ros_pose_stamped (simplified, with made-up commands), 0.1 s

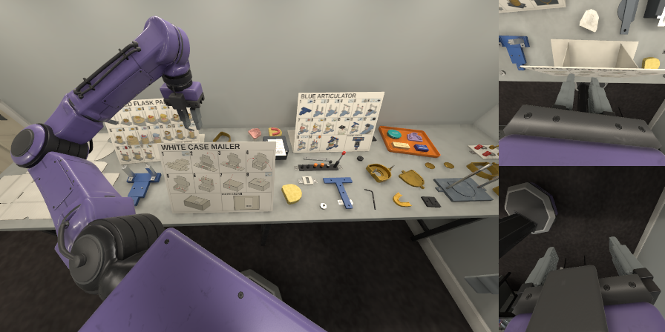R 397 -400 255, 0 1 -100, 71 -71 0, 94. L 398 400 347, 1 0 -100, 37 -93 0, 27. Base. Head 29 52. Camera 112 37 674, 54 30 -79, 49 -87 0
right_pose: {position: {x: 0.3974, y: -0.4004, z: 0.2548}, orientation: {x: -0.924, y: -0.381, z: -0.002, w: 0.002}}
right_gripper: {position: 0.0940}
left_pose: {position: {x: 0.3981, y: 0.4004, z: 0.3468}, orientation: {x: 0.982, y: 0.187, z: 0.003, w: 0.000}}
left_gripper: {position: 0.0270}
base: {forward: 0.0000, left: 0.0000, turn_left: 0.000}
head: {pan: 0.512, tilt: 0.906}

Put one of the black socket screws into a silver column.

right_pose: {position: {x: 0.3997, y: -0.4003, z: 0.2538}, orientation: {x: -0.924, y: -0.381, z: -0.001, w: 0.002}}
left_pose: {position: {x: 0.4002, y: 0.3998, z: 0.3455}, orientation: {x: 0.982, y: 0.187, z: 0.002, w: 0.000}}
base: {forward: 0.0180, left: -0.0004, turn_left: -0.053}
